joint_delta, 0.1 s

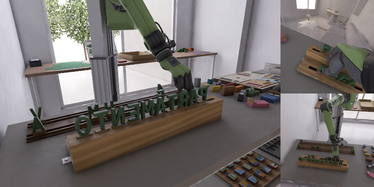R joints -60 105 88 -18 156, 430 -572 110, 20 17 -96, 64 -77 0, 15, tips 15 26 124, 15 68 126, 6 43 74, -10 40 66. Torso joints 752. Base. Camera 385 -1235 321, -18 93 -32, 98 18 -3

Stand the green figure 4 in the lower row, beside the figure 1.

R559435583400412501t500499500i500500500m500500500r500500500 T499
